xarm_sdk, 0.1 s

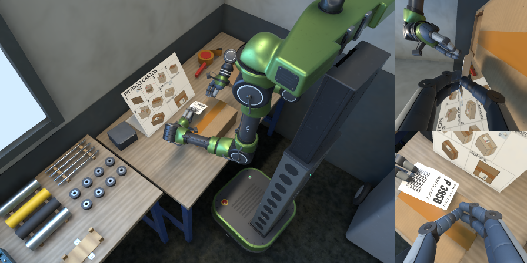R 472 -5 201, 32 35 -88, 74 -67 0, 0, tips 0 -4 144, 12 5 146, -12 4 146. L 457 136 190, 34 -94 -7, -3 7 -100, 0, tips 0 6 145, 12 -7 146, -12 -7 146. Base. Camera -245 797 1368, 41 -41 -82, -70 -71 1
right.set_servo_cartesian([471.8, -4.6, 200.7, -179.9, -28.3, 47.7])
right.set_gripper_position(0)
right.move_thumb(0.0, -4.1, 144.5)
right.move_index(11.5, 5.0, 146.2)
right.move_middle(-11.5, 4.2, 146.1)
left.set_servo_cartesian([456.5, 136.2, 190.2, -94.1, -0.1, -160.2])
left.set_gripper_position(0)
left.move_thumb(0.0, 6.1, 144.8)
left.move_index(11.5, -6.8, 145.9)
left.move_middle(-11.5, -7.2, 146.2)
base.move(0.0, 0.0, 0.0)

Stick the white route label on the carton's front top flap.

right.set_servo_cartesian([466.8, 0.2, 197.0, -179.8, -27.8, 49.3])
right.move_thumb(0.0, -2.4, 144.2)
right.move_index(11.5, 3.7, 145.8)
right.move_middle(-11.5, 2.2, 145.3)
left.set_servo_cartesian([449.3, 101.1, 189.4, -94.1, -0.2, -170.0])
left.set_gripper_position(1)
left.move_thumb(0.0, 0.0, 141.8)
left.move_index(11.5, -1.9, 143.8)
left.move_middle(-11.5, -1.3, 144.0)
base.move(0.0, 0.1, 0.0)
